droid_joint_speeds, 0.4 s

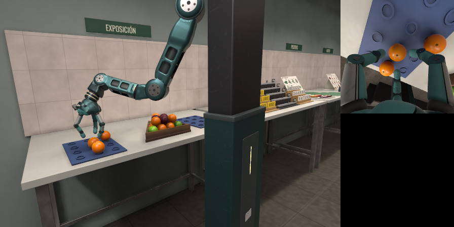R joints -34 20 86 30 -79 132, 429 301 84, 0 0 -100, -11 -99 0, 63, tips 0 -40 152, 34 20 152, -34 20 152. Torso joints 798. Base. Camera -437 603 323, 72 -66 -19, -68 -73 -4

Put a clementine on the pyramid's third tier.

[0.00, -0.01, -0.10, 0.01, 0.09, -0.06, 0.58, 0.000, 0.000, 0.000, 0.000, 0.000, 0.000, 0.000, 0.000, 0.000, 0.000, 0.000, 0.000, 0.000]
